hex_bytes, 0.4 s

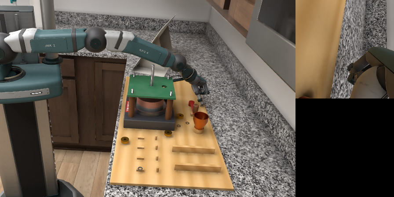R 314 612 1116, 43 81 -40, 64 3 77, 10, tips 15 16 124, 21 42 63, 5 40 64. Base. Camera 1556, 4 49 87, 100 -8 0

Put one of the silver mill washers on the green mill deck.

84280A85280280A7FBE56800800800800800800800800800800800800
